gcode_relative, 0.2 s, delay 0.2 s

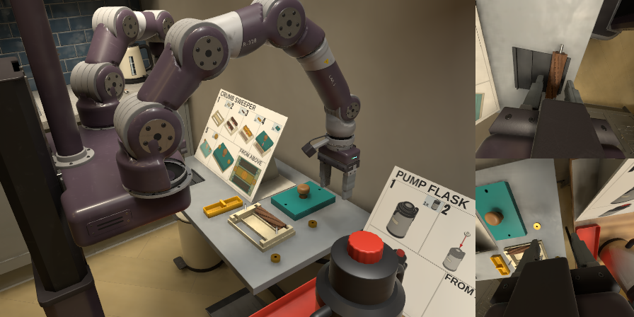R 510 -226 164, 1 0 -100, 2 -100 0, 64. L 274 314 48, 0 0 -100, -100 -1 0, 44. Base. Camera -107 -775 673, 45 76 -46, 85 -53 -5

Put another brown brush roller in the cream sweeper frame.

T2 G91 G1 X-0.1 Y0.1 Z-5.1
